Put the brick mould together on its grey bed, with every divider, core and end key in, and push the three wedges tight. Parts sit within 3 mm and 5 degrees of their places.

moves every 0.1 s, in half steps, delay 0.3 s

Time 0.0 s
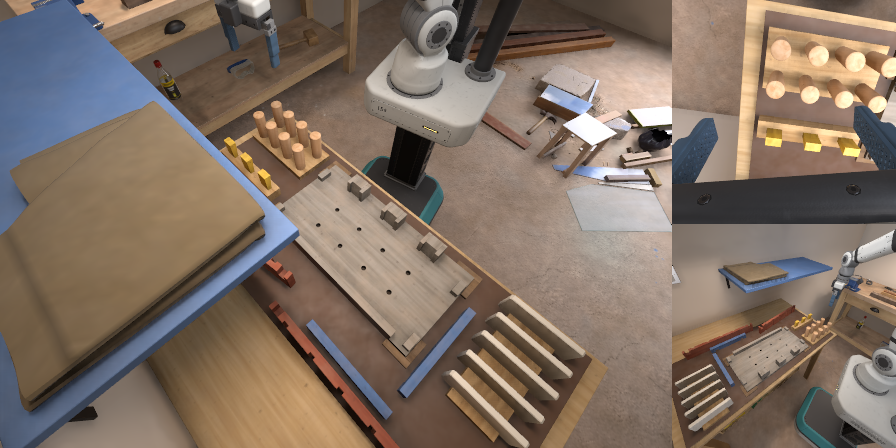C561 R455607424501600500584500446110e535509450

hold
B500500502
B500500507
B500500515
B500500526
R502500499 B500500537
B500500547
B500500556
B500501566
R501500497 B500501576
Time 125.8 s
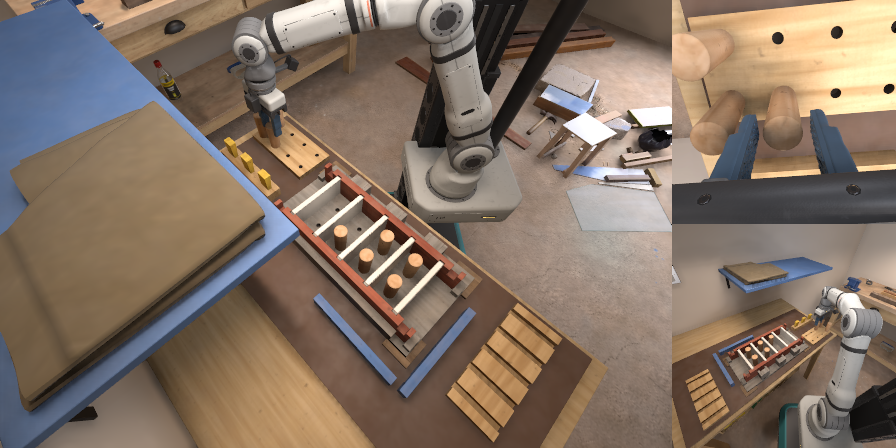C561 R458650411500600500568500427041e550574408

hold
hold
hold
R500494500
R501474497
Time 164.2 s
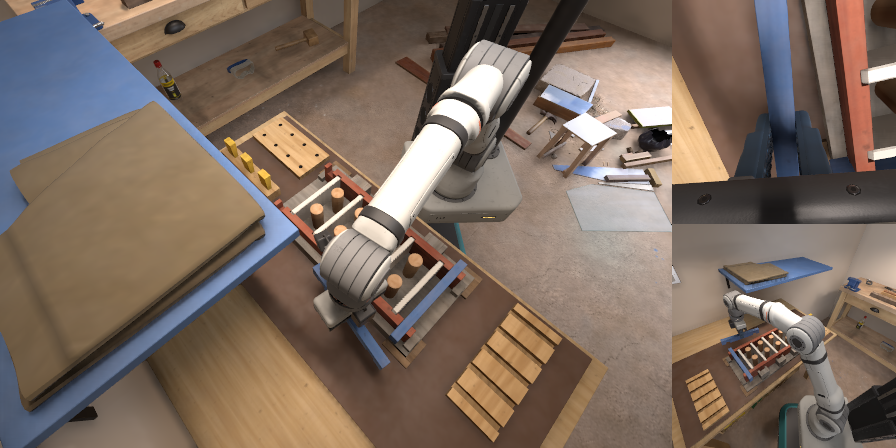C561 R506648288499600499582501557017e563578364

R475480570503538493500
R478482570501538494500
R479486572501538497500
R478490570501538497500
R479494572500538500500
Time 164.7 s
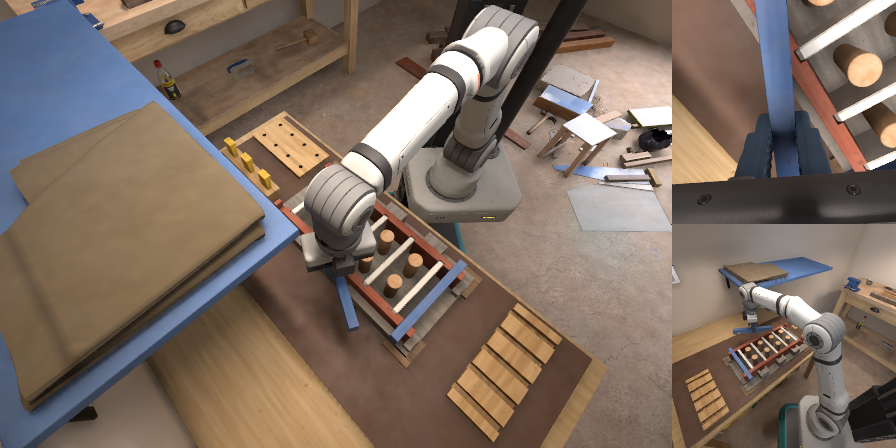C561 R500638307498600500597502523017e565573375

R479496572500538500500
R479498572500540500500
R479500572502540499500
R477504573502538499500
R477506573500538500500
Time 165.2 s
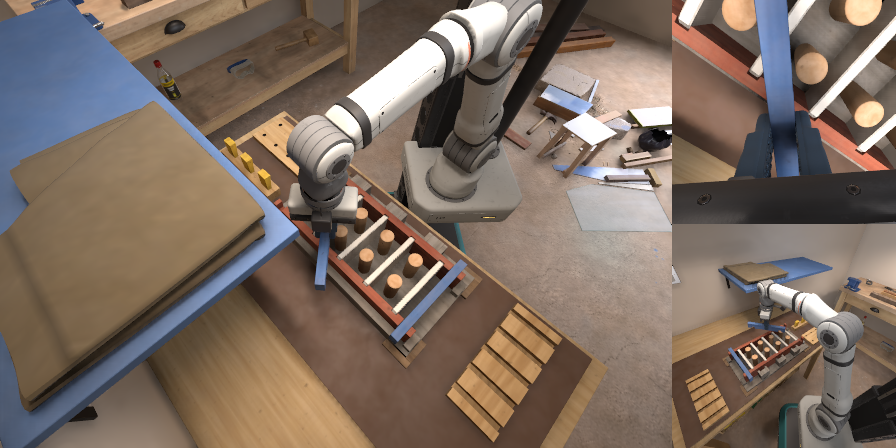C561 R496636324500600499600500493017e567569385

R476510571500538500500
R479512572501538502500
R480516569501538502500
R480518567500536500500
R484520557500530500500
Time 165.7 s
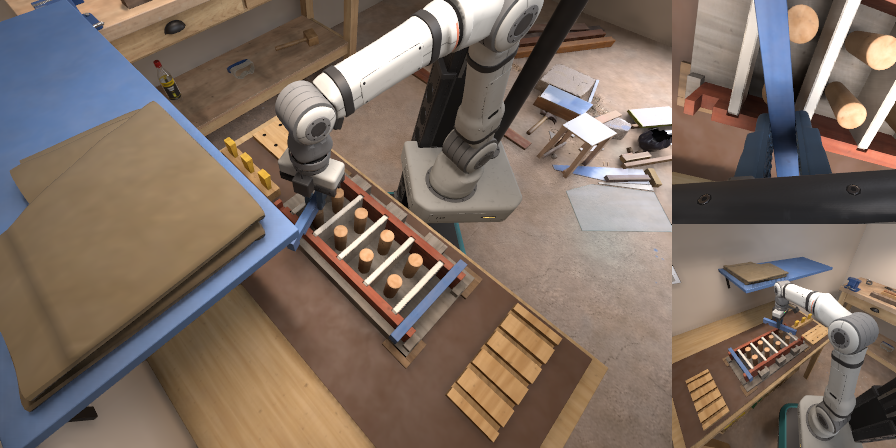C561 R490637344500600499590500456017e569567392

R485520547502526499500
R489518535502520499500
R493516526500514500500
R497510514
hold
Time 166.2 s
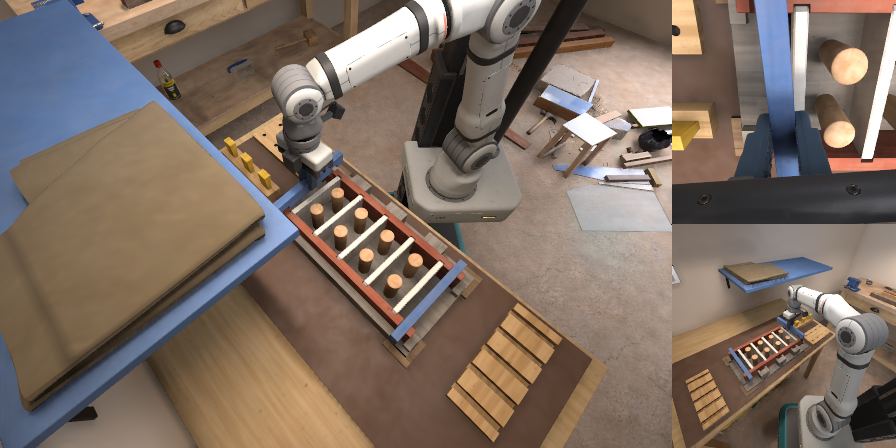C561 R485642360500600500573500432017e570567396

hold
R500498500
hold
hold
R503500501493502497500
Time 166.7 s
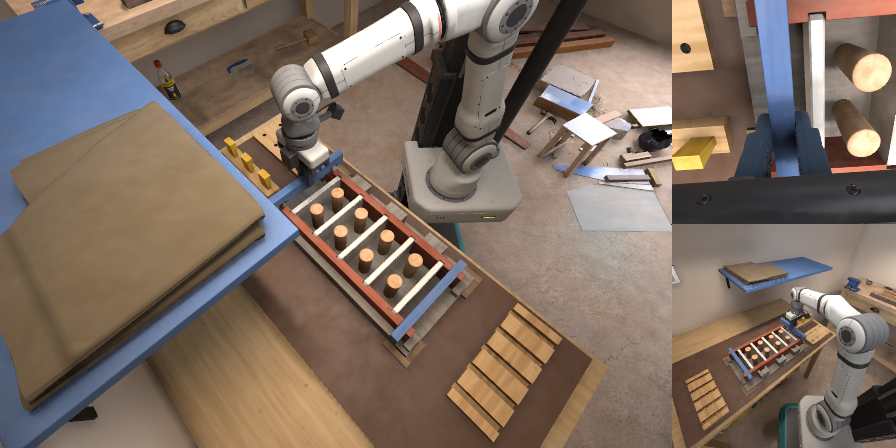C561 R484644363500600500569500427017e569567397

R506502501484502493500
R507504503481500493500
R504508502
R502510499496500498500
R499510498
R496506498500500500500
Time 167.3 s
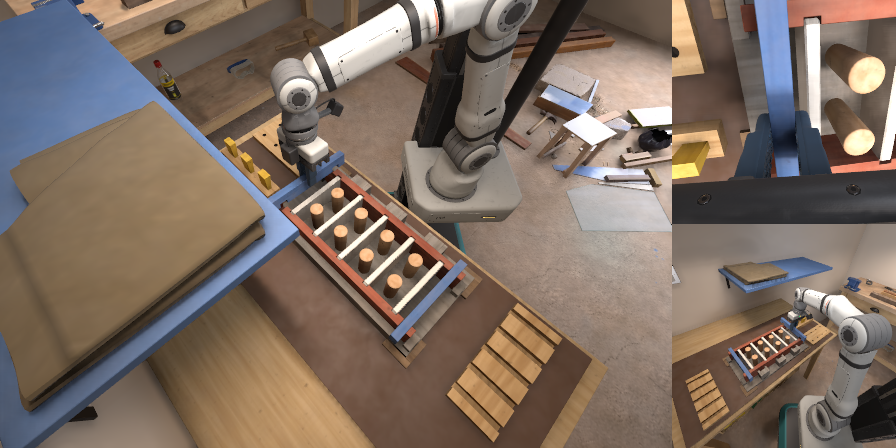C561 R485645363503600491568492427017e569567398

R497506499
R499508498503500498500
R500510500504500495500
R500510500504500495500
R501510502
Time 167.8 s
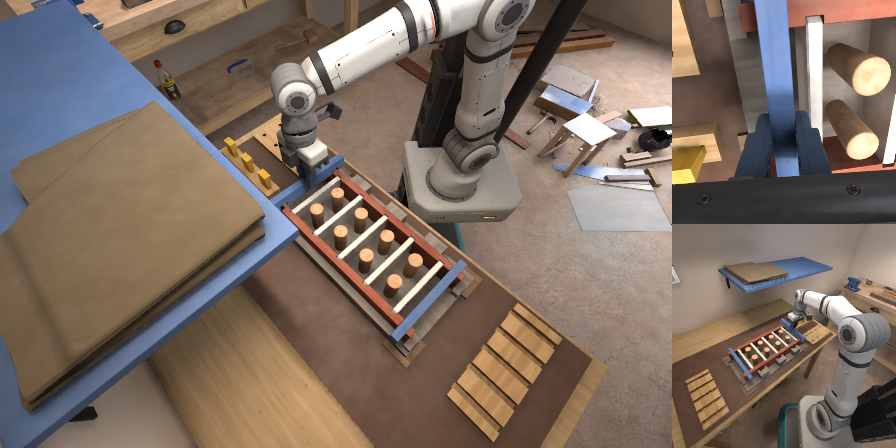C561 R485647363504599490568490428017e568567398

R501508502502500499500
R499506503
R498504501
R497504502
R495506503
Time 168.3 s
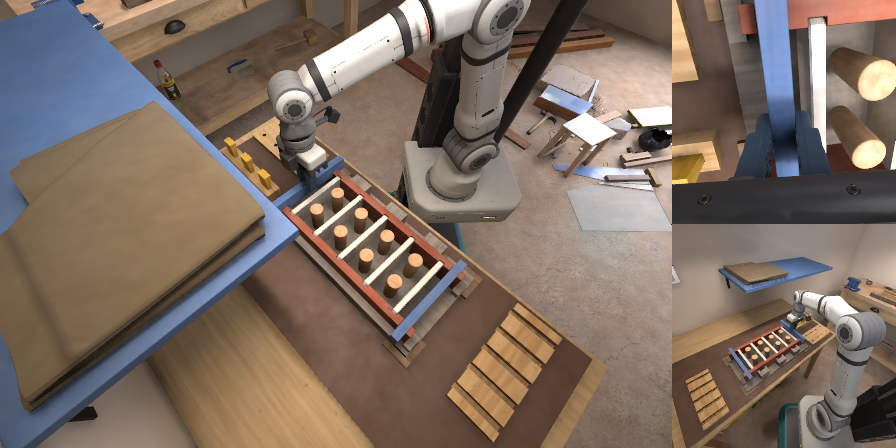C561 R485649363507599493568490427017e566568397

R495506503499500503500
R497510502503500505500
R499508503507502507500
R500510500508500509500
R500508500511500510500
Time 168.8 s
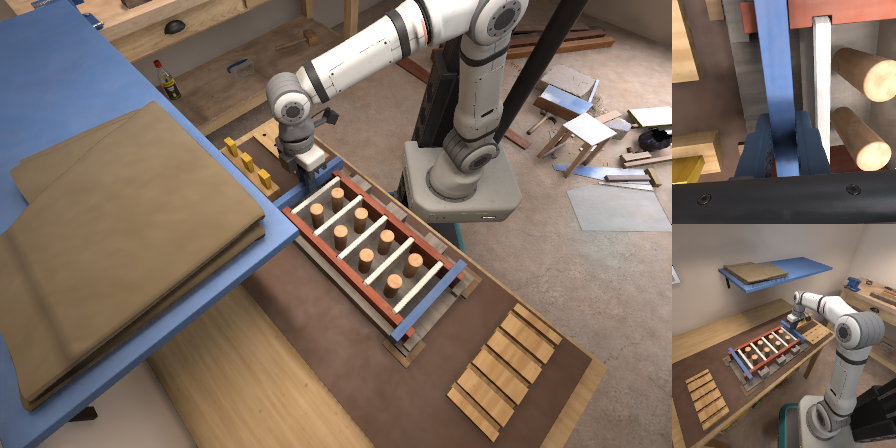C561 R484650364507599493568490428017e565568397

R502510499509500506500
R502510499
R500512500
R500512500
R500510500
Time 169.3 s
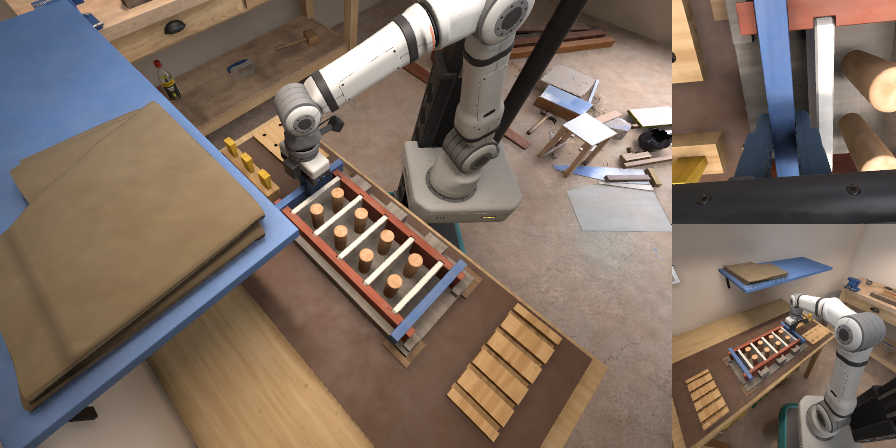C561 R485653364500600500568500427017e567567396

hold
hold
R500500500500500500500
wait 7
R500500500500500500510
R500500500500500500508
hold
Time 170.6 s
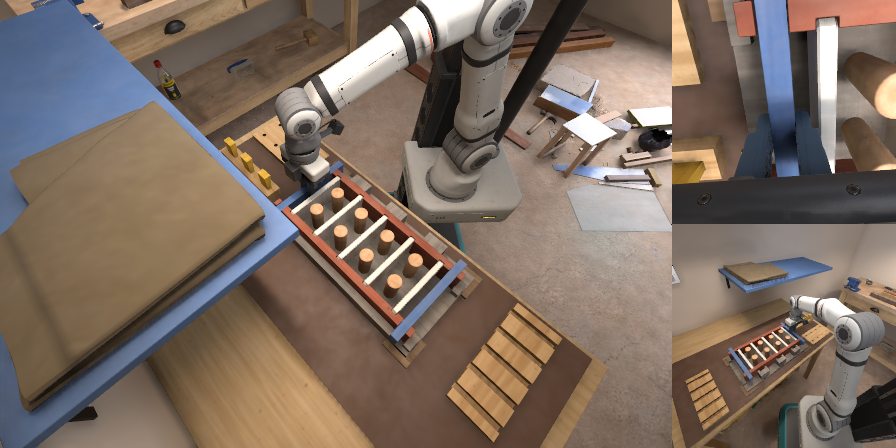C561 R485655364501600500569500427017e567568396

hold
R500494500
R500474500498500501500
R494454501
R470446512
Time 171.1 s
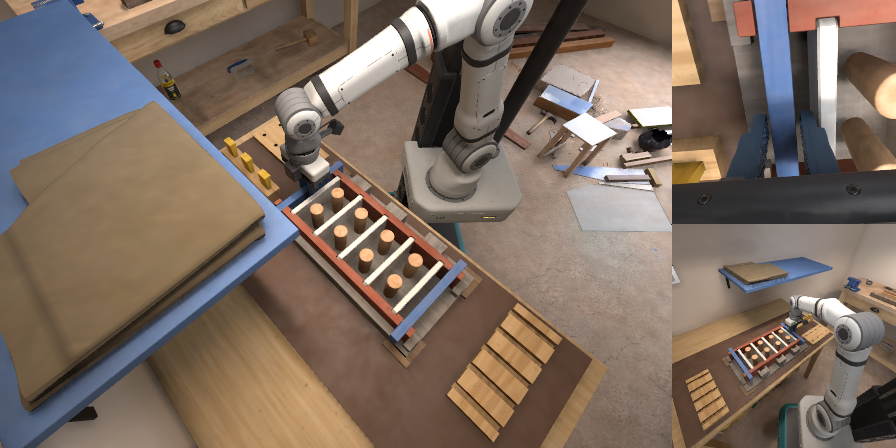C561 R485655364501600500568500427025e567568396

R441454523
R417470533
R407486537
R413498535501500502500
R428504528
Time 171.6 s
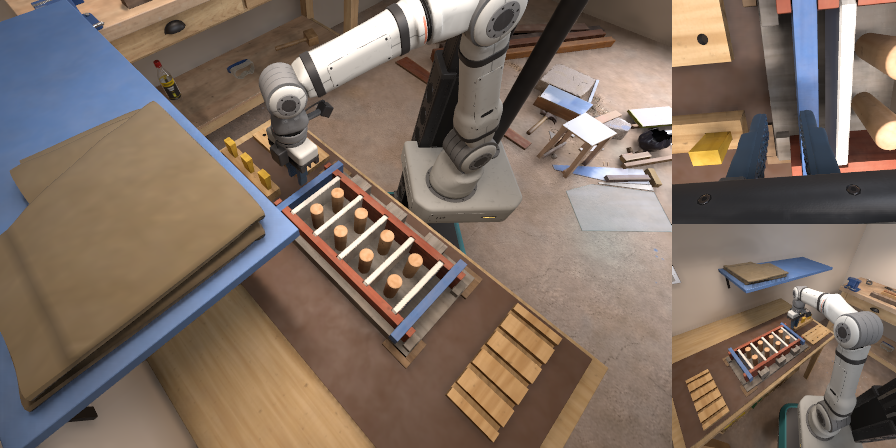C561 R477644367500600500569499427025e565568397

R449506520
R466510514
R484508508
hold
hold
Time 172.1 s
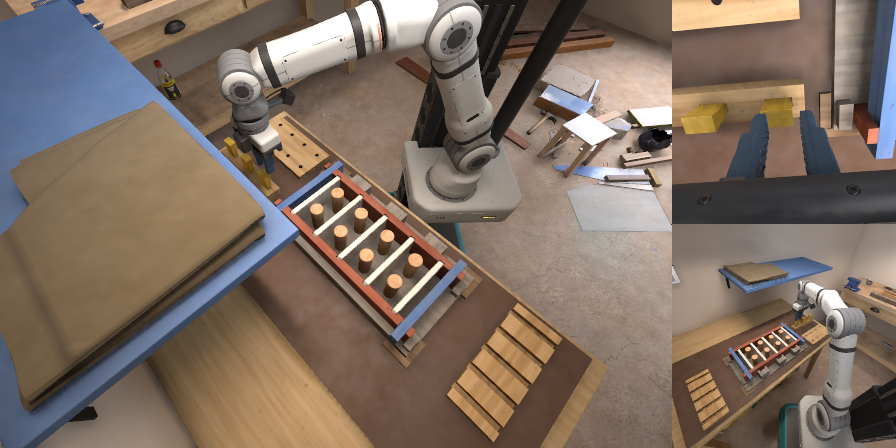C561 R459644374500600500569500427025e549575396

hold
hold
R500500500500500500519
hold
hold
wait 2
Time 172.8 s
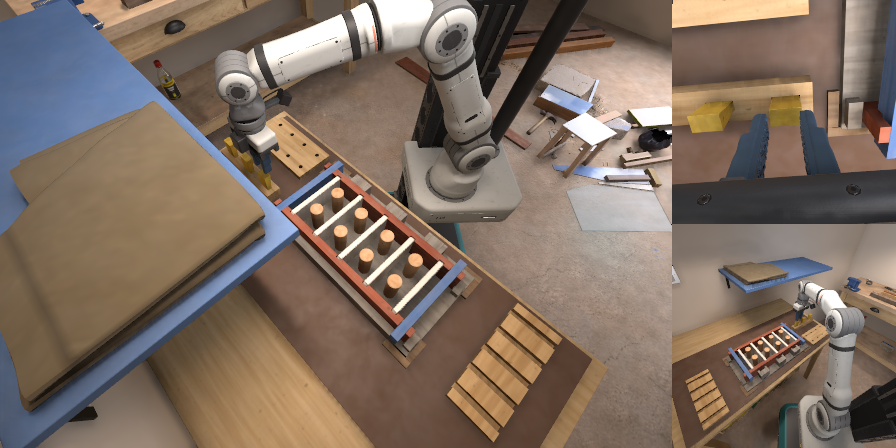C561 R457645375500600500568500427025e548575396

hold
R500504500
R499522498
R498538497
R498542497
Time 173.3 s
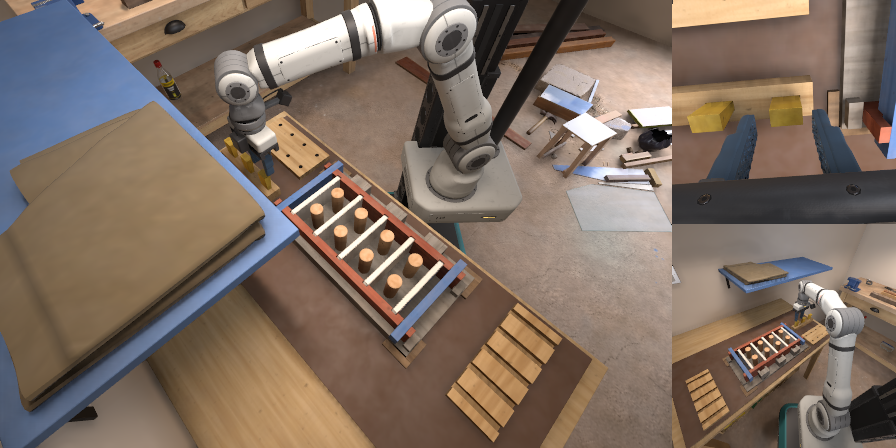C561 R457645375500600500568500427044e548575396

R501532497500502500500
R500518500
hold
R500500500
hold
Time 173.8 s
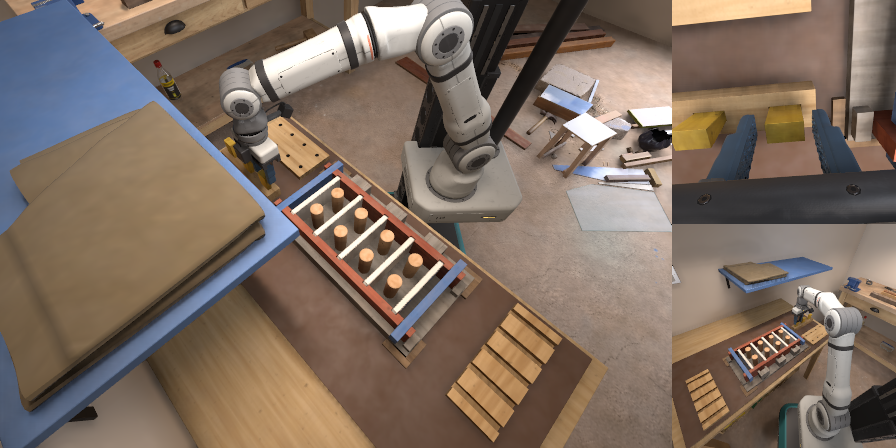C561 R457653374500600500568500427044e546576395

R499500498500500500460
R500500500500500500460
R500500500500500500460
R500498500500500500460
hold
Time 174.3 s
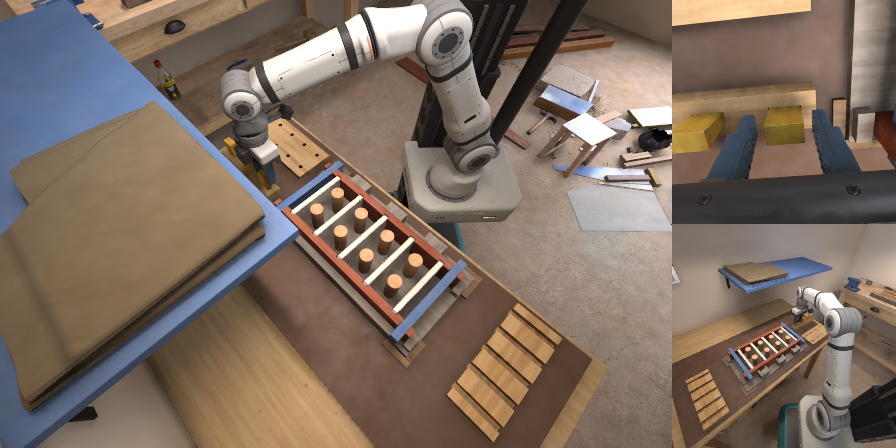C561 R457654374500600500568500427044e546576395

R500500500
R500496500
R500476500
R502452499
R514434496
R531428490
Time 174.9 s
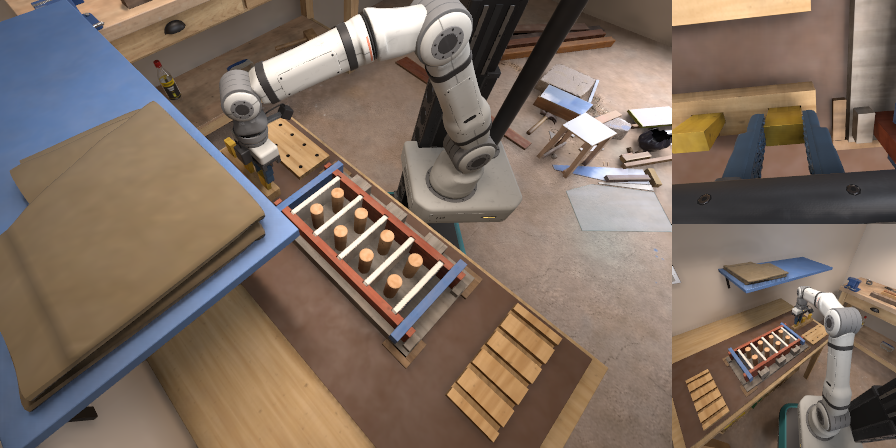C561 R457653374500600500568500427029e546576395

R559432482
R580444474
R596458469
R599468466
R602476467501498497500
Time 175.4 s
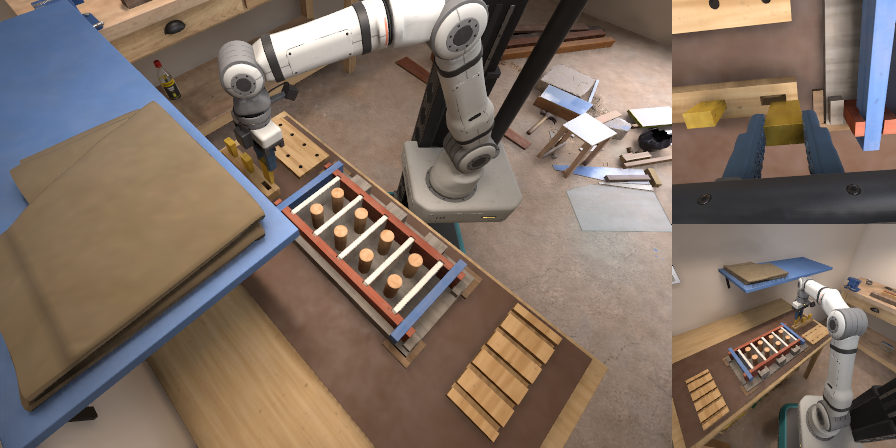C561 R463638372500600500568500426029e553573396

R602480467
R602484467
R604488466
R604492466
R604496466
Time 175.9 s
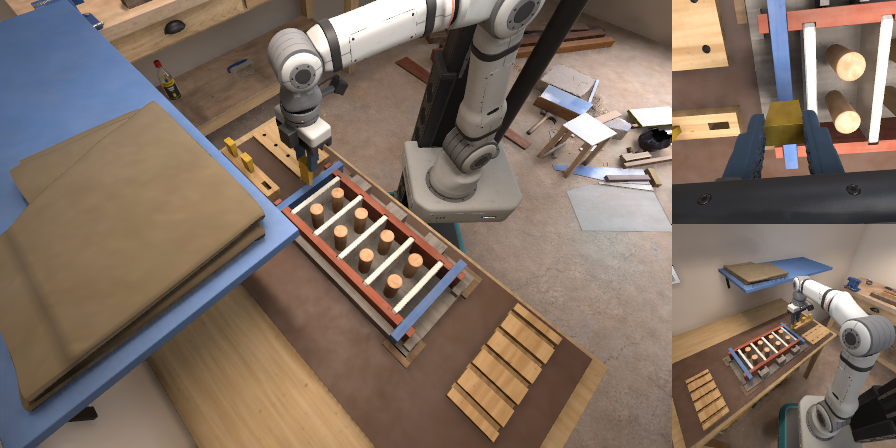C561 R485631365500600501568501427029e574565399

R604500466
R602504467499498498500
R598512467
R587520469
R570528475
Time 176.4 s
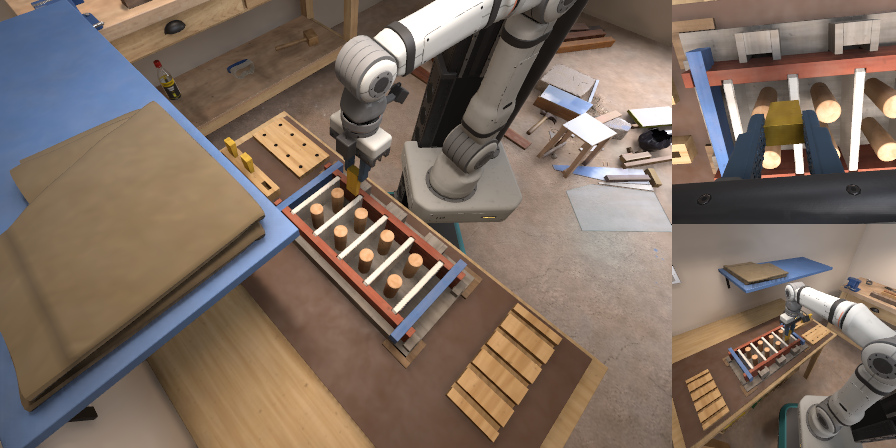C561 R514629355500600501568501427029e592563405

R550534483
R525536491
R510532496
R500520500
hold
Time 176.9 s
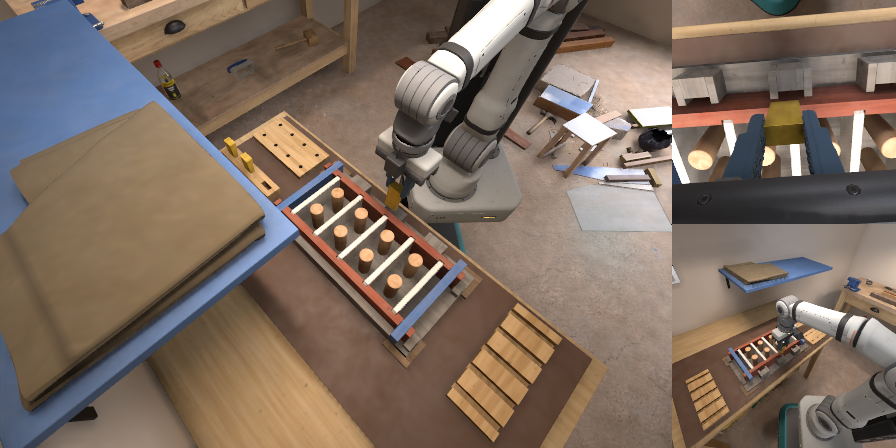C561 R534634348500600501569501428029e600563413

hold
hold
R497500499496500498500
R493500497492500495500
R490502499490502492500
R490502499489502490500
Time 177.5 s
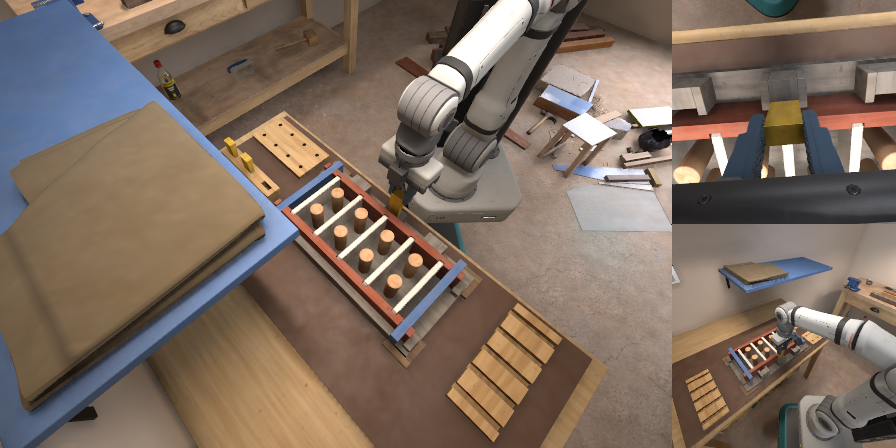C561 R535639348500600501569500428029e600563412

R491504501489500490500
R494506501490500492500
R494508501491500494500
R494508501492500495500
R492508503
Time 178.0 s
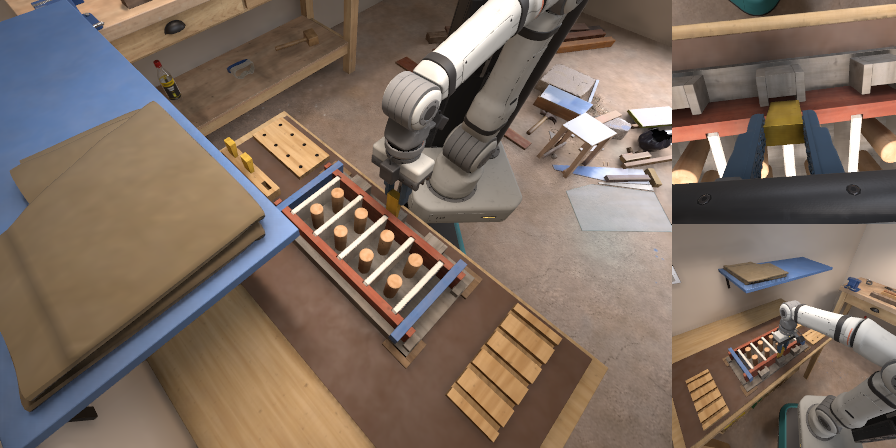C561 R533639348507599492568489428029e600563411

R496508500501500502500
R499506498506500506500
R501506494508500509500
R503508493509500511500
R503508493509500511500
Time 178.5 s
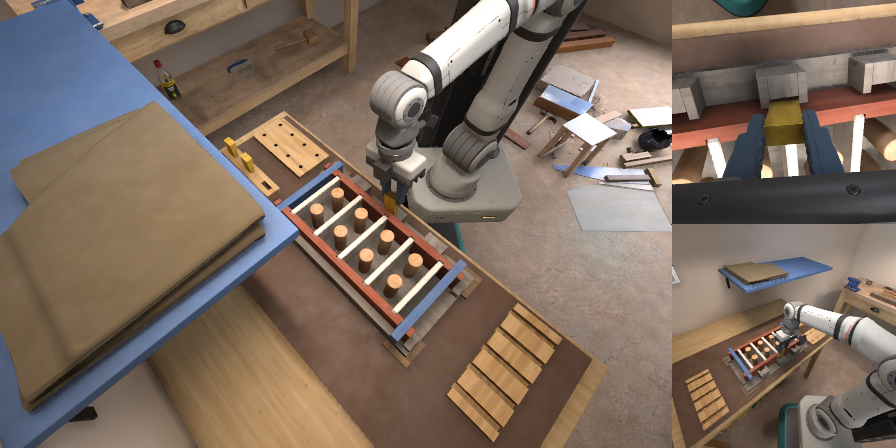C561 R532641349511599488567484428029e599563410

R503506493509500511500
R503506493508500509500
R502510496504500507500
R501512497502500503500
R501512497
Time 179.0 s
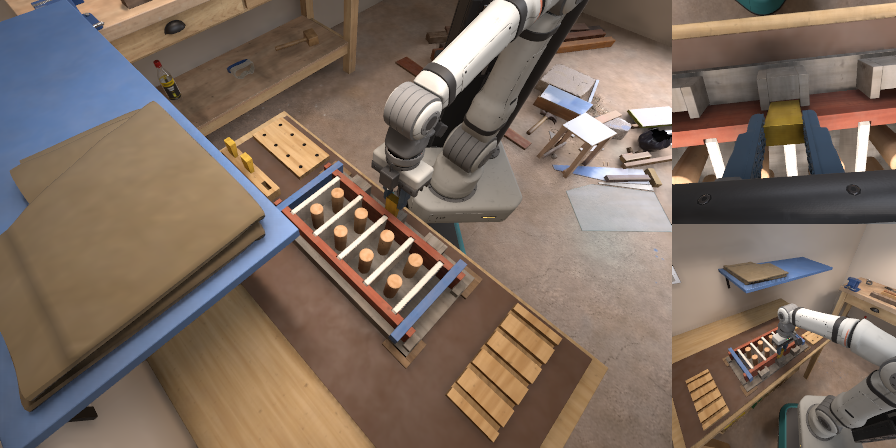C561 R533643347503600496568495427029e599563411

R501512497501498502500
R499512498
R499512498501500502500
R499512498
R499512498
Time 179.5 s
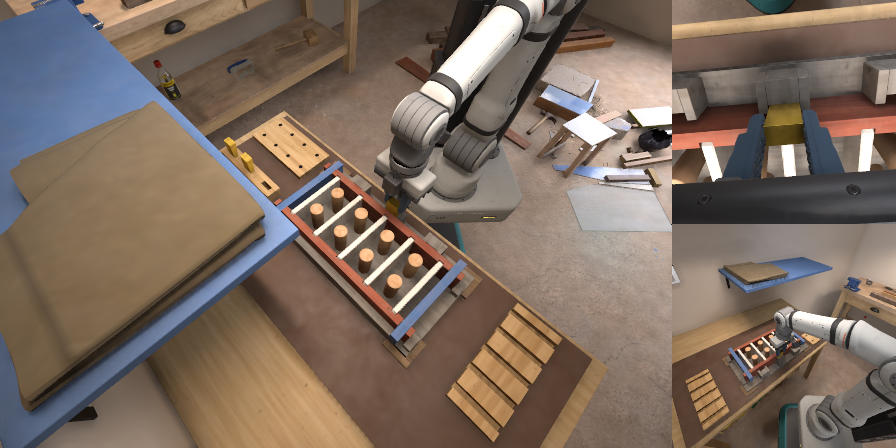C561 R534645347500600500569500427029e598563410

R499512498
R499514498
R499514498
R499514498
R499514498
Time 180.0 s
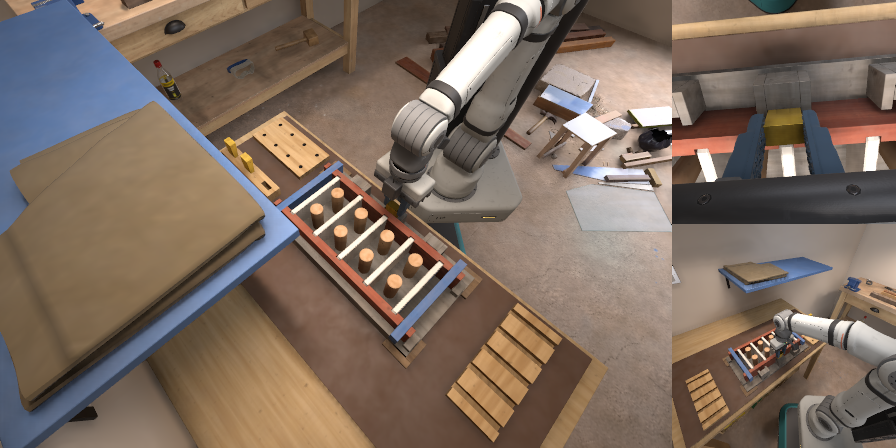C561 R534648347500600500568501427029e597563410

hold
hold
R499500498500500500500
hold
hold
hold
